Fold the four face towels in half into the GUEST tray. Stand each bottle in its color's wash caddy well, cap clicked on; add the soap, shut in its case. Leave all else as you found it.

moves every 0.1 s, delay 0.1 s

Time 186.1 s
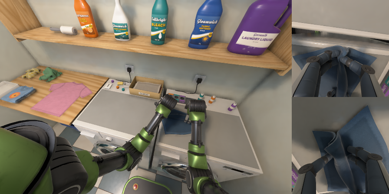C547 R575672354500600500460500409029t500478645i512523646m488523646e559654262 L535670361500600500524500597000t500506641i512491644m488491644e478652287

R499497498t500501500i500498500m500498500
Rt500506499i500495499m500494499
Rt500505499i500495499m500495499
R500499499t500505499i500496499m500496499
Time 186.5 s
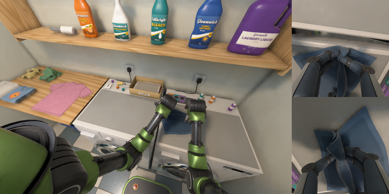C547 R575671354500600500460500409015t500485643i512517645m488517645e559654261 L535670361500600500524500597000t500506641i512491644m488491644e478652287

Rt500501500i500498500m500498500
Rt500498502i500501501m500500501
Rt500497502i500502501m500501501
hold
Ri500501501
hold
R499499499t500505498i500496499m500496499
R499498499t500512495i500490497m500491497
Rt500521489i500482493m500483493
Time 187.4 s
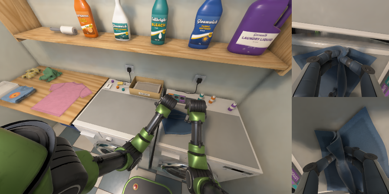C547 R575671354500600500459500409012t500486644i512515646m488515646e559654261 L535670361500600500524500597000t500506641i512491644m488491644e478652287

Rt500527484i500478489m500478489
R500498499i500479490m500478490
hold
Rt500524486
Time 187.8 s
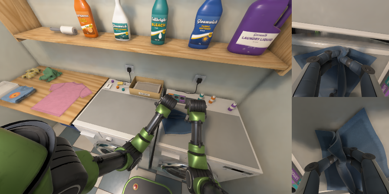C547 R575671354500600500460500409003t500491642i512511644m488511644e559654262 L535670361500600500524500597000t500506641i512491644m488491644e478652287

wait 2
R499496500 L499496500
R498492500501500500500 L498492501501500499500
R497486500502500499500 L497487502502499499500
R496482500502500499500 L497484503
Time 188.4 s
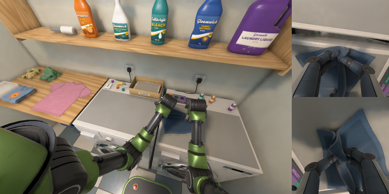C547 R575669354500600501460501409003t500491642i512511644m488511644e559654262 L534668362500600501524499597000t500506641i512491644m488491644e478651287

R495477500503499499500 L496479505503499500500
R495474501503499499500 L495475506503500499500
R494471502503499499500 L495471507504500499500
R493469502504499499500 L494470508504499499500
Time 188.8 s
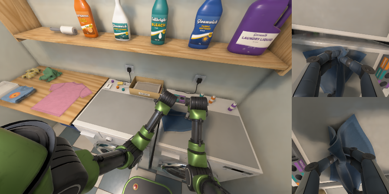C547 R574662355501600504460504408003t500491642i512511644m488511644e559653264 L533661364501600504523496597000t500506641i512491644m488491644e479650289

R492468503504499499500 L494470508504499499500
R492469503504499499500 L493471508504499499500
R492469504504499499500 L493470508504499499500
R492470504505499499500 L492471508505499499500
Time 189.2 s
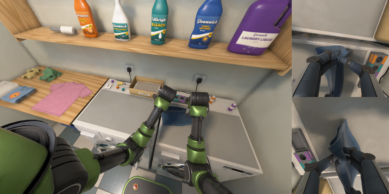C547 R571650356503600509461509408003t500491642i512511644m488511644e558651269 L531650367503600509522490597000t500506641i512491644m488491644e481648293

R492470504505499498500 L493471508505500499500i500519491
R492470505505499498500 L493471509505500498500
R492471506505500498500 L492471509505500498500
R492471508505500498500 L491471509505499498500
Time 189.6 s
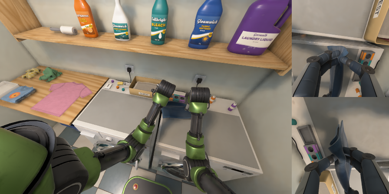C547 R569641358504599514463515408003t500490642i512511644m488511644e557649272 L529641370504599514521485597000t500506641i512492644m488491644e482646295

R491472508505499498500 L491471509506499499500
R491471509506499498500 L491472509506499499500
R491472510506499499500 L491472509506500499500
R491471511506499499500 L490472509505500498500
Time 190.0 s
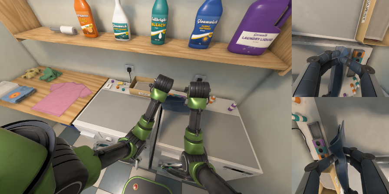C547 R566631362506598520464521409003t500490642i512511644m488511644e556646277 L526631374506598521520478596000t500506641i512492644m488491644e483644298

R491473511505499499500 L490473509505500498500
R491474511505499498500 L490474509505499499500
R492478509505499498500t500525485 L492477507505499499500
R493481508 L493481506504500499500
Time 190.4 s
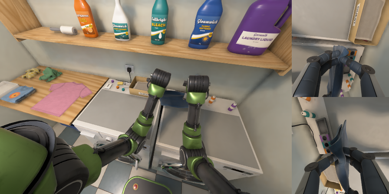C547 R563621366508596527465528411003t500490642i512511644m488510644e553641284 L523622378507596527519472594000t500506641i512492644m488492644e484641303

R494486506503500499500 L494485504503500499500
R496489505 L495489503
R497494502502500500500 L497493501
L499496500501500500500
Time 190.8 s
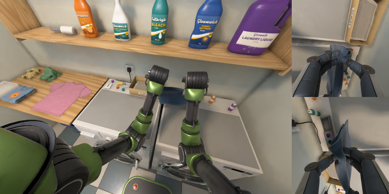C547 R561618368509595529465530411003t500490642i512511644m488510644e552640286 L521618379508595530519469593000t500506641i512492644m488492644e484640305

hold
R500499499 L500499499
hold
R500499499
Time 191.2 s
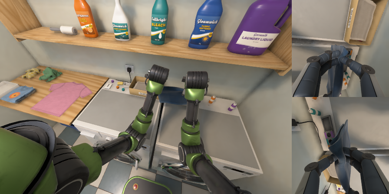C547 R561617369508595530465531411003t500490642i512511644m488510644e552639286 L521617380508595530519469593000t500506641i512492644m488492644e484639305

hold
hold
R501499498
hold
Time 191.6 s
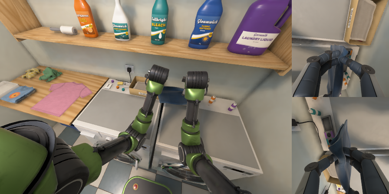C547 R561617369508595530465531411003t500490642i512511644m488510644e552639286 L521617380508595530519469593000t500506641i512492644m488492644e484639305

hold
hold
hold
hold
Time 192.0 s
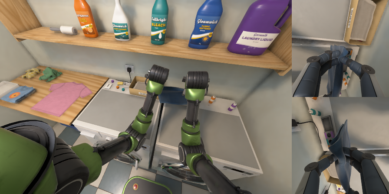C547 R562617368508595530465531411003t500490642i512511644m488510644e553639286 L521617380508595530519469593000t500506641i512492644m488492644e484639305

hold
hold
hold
hold
hold
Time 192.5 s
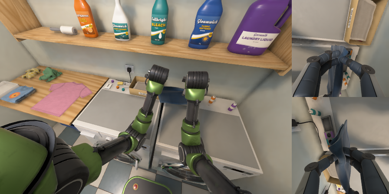C547 R562617368508595530465531411003t500490642i512511644m488510644e553639286 L521617380508595530519469593000t500506641i512492644m488492644e484639305

B500507500
B500520500
R497499500500500499500 B499536501
B499548501
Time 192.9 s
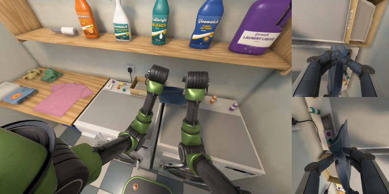C546 R558614371508595530465531411003t500490642i512511644m488510644e547636289 L518614382508595530519469593000t500506641i512492644m488492644e478636308

B499556501
B499560501
B498558501
B499551501
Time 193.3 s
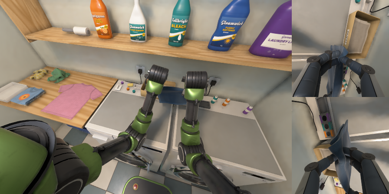C547 R557616372509595530466531411003t500490642i512511644m488510644e549638289 L517616383508595530518469593000t500506641i512492644m488492644e481638307

B499540501
B500527501
B500512500
hold
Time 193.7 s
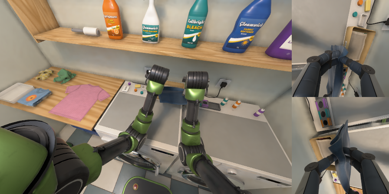C547 R563616370509595530467531411003t500490642i512511644m488510644e556639287 L523616380508595530517469593000t500506641i512492644m488492644e488638304

hold
hold
hold
hold
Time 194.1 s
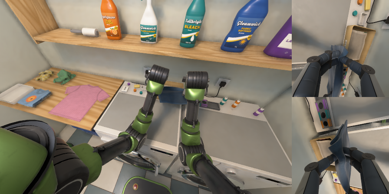C546 R560611372508595530467531411003t500490642i512511644m488510644e552633290 L520610383508595530517469593000t500506641i512492644m488492644e483633307

hold
hold
hold
R501499502501500500500 L501498502501500500500
